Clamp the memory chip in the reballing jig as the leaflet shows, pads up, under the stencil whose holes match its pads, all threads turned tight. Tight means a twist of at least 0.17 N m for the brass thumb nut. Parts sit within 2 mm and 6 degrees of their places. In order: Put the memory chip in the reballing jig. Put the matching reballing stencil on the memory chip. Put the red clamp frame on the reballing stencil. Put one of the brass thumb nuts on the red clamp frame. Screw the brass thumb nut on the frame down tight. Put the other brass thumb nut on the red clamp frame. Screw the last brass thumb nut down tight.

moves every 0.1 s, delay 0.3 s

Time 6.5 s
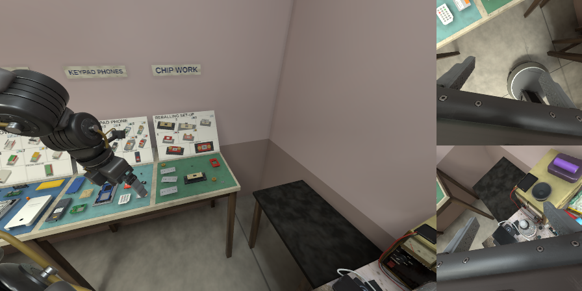C530 R640580284506566575596516478110e653554178 L434586335513596523592497461110e387486281

hold
B500500503
B500500512
B500500525
R499500501 L499500500e504497498 B500500537
Le505495497 B500500547
R499500501 L498500500 B500500557
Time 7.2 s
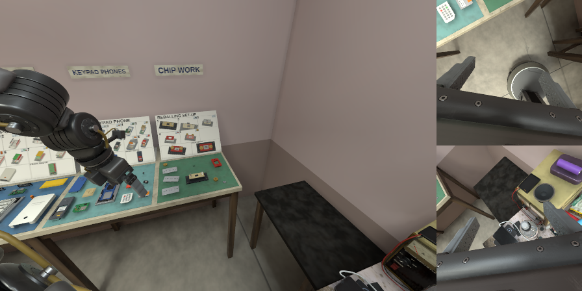C530 R640580284506566575596516478110e653554176 L434586335513596523592497461110e387486282

R499499501 Le504496498 B500500566
R499499501 B500500571
R499499501 B500500576
L499500499 B500500578
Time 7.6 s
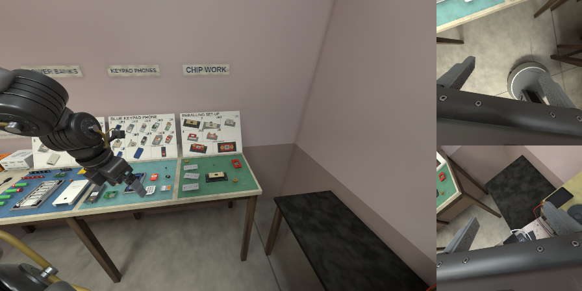C530 R640580284506566575596516478110e652554174 L434586335513596523592497461110e390484283

L499500499e503498498 B500500578
B500500576
B500500573
B500500568
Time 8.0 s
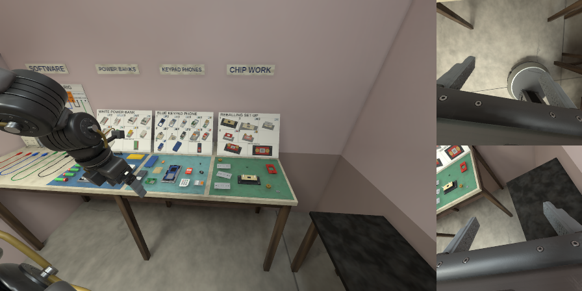C530 R640580285506566575596516478110e652554174 L434586335513596523592497461110e391484283

B500500561
B500500552
L501500500e497503502 B500500542
R501500499 Le495504503 B500500530
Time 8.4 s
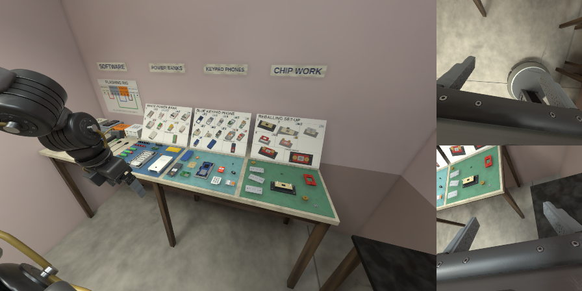C530 R640580285506566575596516478110e653554175 L434586334513596523592497461110e391483281

R501500498 B500500518
L501500500e496503503 B501500505
R501501498 Le494506504 B504500493
B509500480
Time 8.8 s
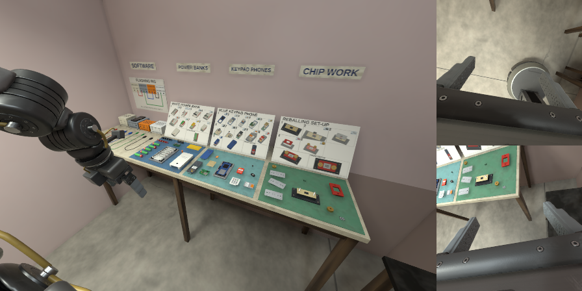C530 R640580285506566575596516478110e653554177 L434586335513596523592497461110e389484280

R501501501 B516500467
R502501501 L502500503 B522499455
L503500503 B527499446
R502501500 B531498438
